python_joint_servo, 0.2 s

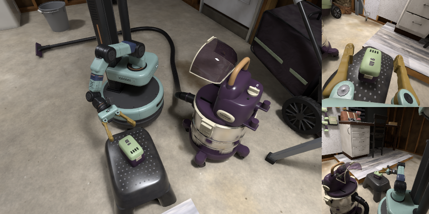R joints 101 61 87 96 70 33, 187 -431 373, 86 -45 -23, -46 -89 0, 100. Torso joints 140. Camera 508 -831 1038, -23 64 -73, 94 34 -1
arm.servo_j([1.769, 1.061, 1.524, 1.684, 1.226, 0.570])
arm.gripper.move(0.100)
torso.move(0.140)

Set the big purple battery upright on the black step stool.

arm.servo_j([1.776, 1.022, 1.533, 1.642, 1.212, 0.605])
